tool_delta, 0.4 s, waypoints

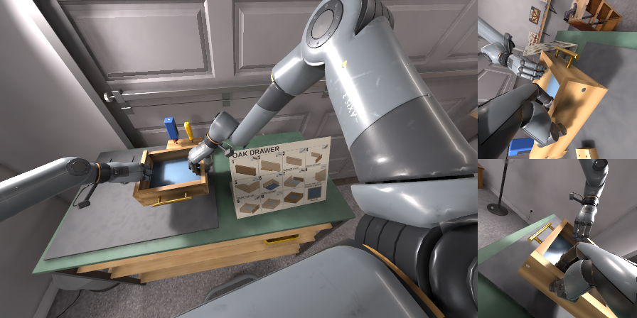R -142 509 385, 1 100 2, -97 1 -24, 9, tips 16 35 123, 25 60 125, 6 60 124, -14 59 118. L -371 519 360, -8 85 53, -98 2 -18, 8, tips 16 -30 123, 24 -54 124, 6 -54 125, -13 -54 121. Base. Camera 688, 0 75 66, 100 0 0

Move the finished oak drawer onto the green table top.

R436453495500501510491t510543475i497472485m500491496r501489494 L440458529500499502492t507455476i498526486m500516492r501509496 B500500500
